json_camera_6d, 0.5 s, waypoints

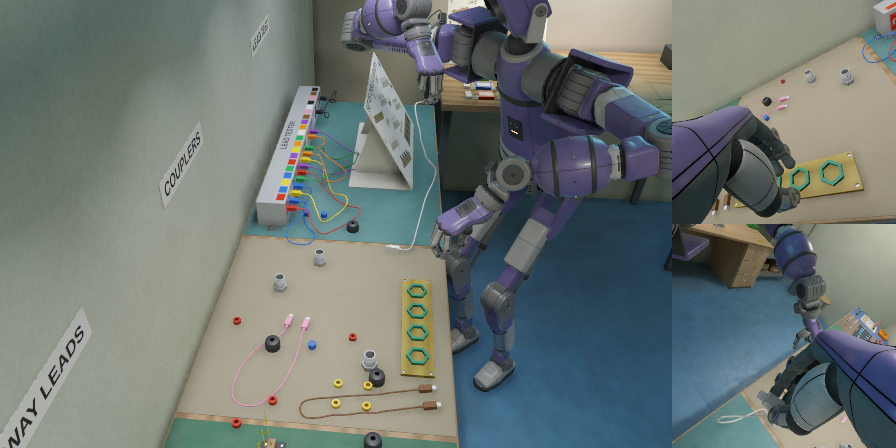R 230 -314 1430, 0 80 60, 29 57 -77, 8, tips 16 34 125, 24 57 126, 7 56 125, -10 43 56. L 250 58 1266, -2 80 60, 97 -13 21, 20, tips 15 -29 124, 24 -65 125, 6 -65 126, -10 -40 66. Base. Camera 966, -1 -80 -60
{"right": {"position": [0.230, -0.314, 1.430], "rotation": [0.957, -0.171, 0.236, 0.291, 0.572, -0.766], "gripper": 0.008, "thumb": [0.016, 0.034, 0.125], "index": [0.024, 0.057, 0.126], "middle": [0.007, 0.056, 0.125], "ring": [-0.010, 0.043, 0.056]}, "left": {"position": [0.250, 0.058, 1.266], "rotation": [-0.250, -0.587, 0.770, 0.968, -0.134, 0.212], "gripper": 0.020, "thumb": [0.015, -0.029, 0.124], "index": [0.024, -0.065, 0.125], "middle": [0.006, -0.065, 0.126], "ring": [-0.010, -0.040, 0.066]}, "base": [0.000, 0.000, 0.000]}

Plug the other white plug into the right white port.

{"right": {"position": [0.230, -0.314, 1.429], "rotation": [0.661, -0.448, 0.602, 0.751, 0.391, -0.533], "gripper": 0.000, "thumb": [0.016, 0.055, 0.117], "index": [0.022, 0.048, 0.122], "middle": [0.006, 0.046, 0.121], "ring": [-0.010, 0.043, 0.055]}, "left": {"position": [0.250, 0.058, 1.265], "rotation": [-0.250, -0.587, 0.770, 0.968, -0.134, 0.212], "gripper": 0.021, "thumb": [0.014, -0.028, 0.125], "index": [0.023, -0.065, 0.126], "middle": [0.007, -0.065, 0.125], "ring": [-0.010, -0.040, 0.066]}, "base": [0.000, 0.000, 0.000]}
